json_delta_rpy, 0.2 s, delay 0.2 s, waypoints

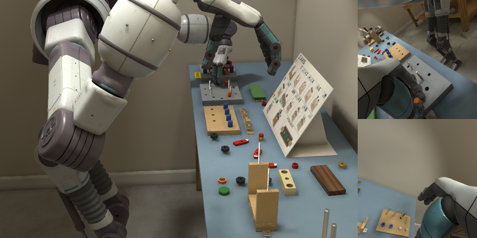R 470 -601 1352, 1 1 -100, 96 -26 1, 119, tips 21 -14 152, 30 130 154, 6 130 155. L 539 638 848, -1 0 -100, 25 97 0, 5, tips 21 -43 153, 34 -69 155, 9 -69 155. Base. Camera 331 -1613 1696, 0 91 -42, 100 -2 -3

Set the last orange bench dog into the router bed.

{"right": {"position": {"x": 0.0, "y": 0.1, "z": 0.5}, "rotation": {"roll": -0.3, "pitch": 0.4, "yaw": 0.0}, "thumb": {"thumb_x": 0.0, "thumb_y": 0.1, "thumb_z": 0.0}, "index": {"index_x": 0.0, "index_y": -0.1, "index_z": 0.0}, "middle": {"middle_x": 0.0, "middle_y": -0.1, "middle_z": 0.0}}, "left": {"position": {"x": 0.0, "y": 0.0, "z": -1.5}, "grip": 0.03}, "base": {"forward": 0.1, "left": -0.2, "turn_left": 0.0}}
